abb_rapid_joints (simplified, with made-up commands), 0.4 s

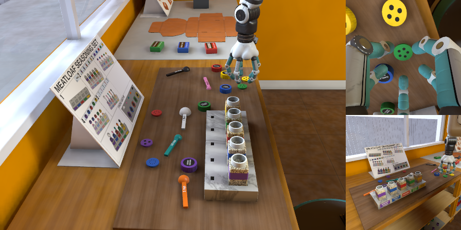R joints 50 65 98 0 17 -140, 376 -378 60, 0 0 -100, 0 100 0, 56, tips 0 -36 146, 34 -11 146, 21 29 146, -21 29 146, -34 -11 146. Torso joints 887. Base. Camera 671 837 660, -1 -85 -53, -100 4 -4
MoveAbsJ [50.1,65.2,97.8,-0.1,17.1,-139.8], v10, fine, tool0;
g_MoveTo 55.7;
Set_thumb [0.0,-36.3,146.5];
Set_index [33.6,-10.8,146.1];
Set_middle [20.7,29.0,146.5];
Set_ring [-20.7,29.0,146.4];
Set_little [-34.4,-11.2,146.2];
Set_torso [887.1];
Set_base [0.0,0.0,0.0];

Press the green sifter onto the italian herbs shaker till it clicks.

MoveAbsJ [50.3,70.7,93.9,0.6,15.1,-140.7], v100, fine, tool0;
g_MoveTo 55.9;
Set_index [34.4,-11.1,146.3];
Set_middle [20.6,29.2,145.7];
Set_ring [-21.0,29.0,145.9];
Set_little [-35.1,-11.5,146.4];
